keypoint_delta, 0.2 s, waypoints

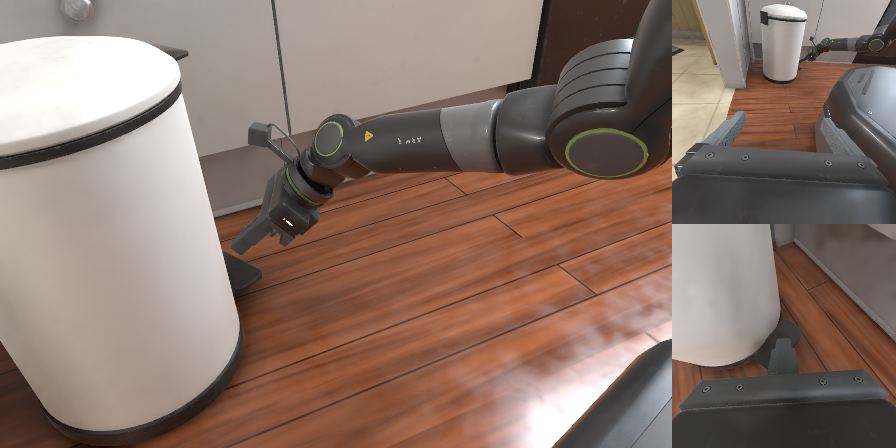R -160 407 552, -74 67 1, 1 -1 100, 0. L -81 198 -246, -22 36 91, 97 -1 24, 110. Camera 488, -4 57 82, 100 7 0

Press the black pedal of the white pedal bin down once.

R493500503504503495505504504 L500500500500500500500500500
